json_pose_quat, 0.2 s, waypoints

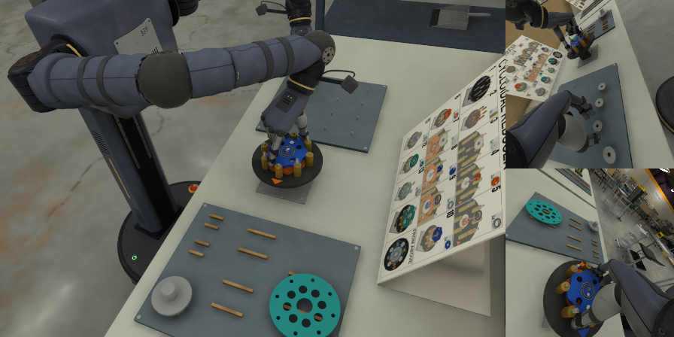R 523 -23 86, -1 0 -100, -29 -96 0, 62, tips 16 -5 125, 15 99 125, 6 45 63, -10 43 56, -22 42 50. L 391 294 43, 0 0 -100, -58 82 0, 30, tips 15 -25 124, 24 -69 125, 6 -69 125, -10 -40 66, -21 -39 60. Base. Camera 830 -571 707, -41 55 -73, 85 51 -9
{"right": {"position": [0.523, -0.023, 0.086], "rotation": [0.000, -0.989, 0.146, 0.004], "gripper": 0.062, "thumb": [0.016, -0.005, 0.125], "index": [0.015, 0.099, 0.125], "middle": [0.006, 0.045, 0.063], "ring": [-0.010, 0.043, 0.056], "little": [-0.022, 0.042, 0.050]}, "left": {"position": [0.391, 0.294, 0.043], "rotation": [0.000, -0.302, 0.953, 0.000], "gripper": 0.030, "thumb": [0.015, -0.025, 0.124], "index": [0.024, -0.069, 0.125], "middle": [0.006, -0.069, 0.125], "ring": [-0.010, -0.040, 0.066], "little": [-0.021, -0.039, 0.060]}, "base": [0.000, 0.000, 0.000]}

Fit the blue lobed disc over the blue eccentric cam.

{"right": {"position": [0.523, -0.024, 0.088], "rotation": [0.001, -0.989, 0.146, 0.004], "index": [0.015, 0.098, 0.125], "ring": [-0.011, 0.042, 0.056], "little": [-0.021, 0.041, 0.051]}, "left": {"rotation": [0.001, -0.301, 0.954, 0.000], "thumb": [0.015, -0.024, 0.124], "index": [0.024, -0.069, 0.126]}}
